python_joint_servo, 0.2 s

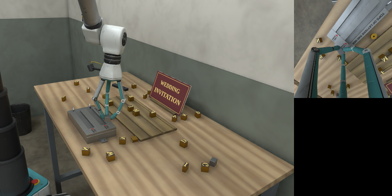R joints 29 115 -85 131 78 -42 35, 138 -554 93, -13 5 -99, 96 -23 -13, 16, tips 0 -17 199, 5 3 196, -16 10 200. Torso joints 534. Base. Camera -489 -1112 529, 78 48 -40, 53 -85 3
arm.servo_j([0.509, 2.008, -1.480, 2.281, 1.360, -0.736, 0.603])
arm.gripper.move(0.016)
arm.move_thumb(0.000, -0.017, 0.199)
arm.move_index(0.005, 0.003, 0.196)
arm.move_middle(-0.016, 0.010, 0.200)
torso.move(0.534)
base.move(0.000, 0.000, 0.000)

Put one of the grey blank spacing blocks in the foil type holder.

arm.servo_j([0.483, 1.942, -1.439, 2.317, 1.298, -0.777, 0.462])
arm.gripper.move(0.001)
arm.move_thumb(0.000, -0.009, 0.197)
arm.move_middle(-0.008, -0.001, 0.197)
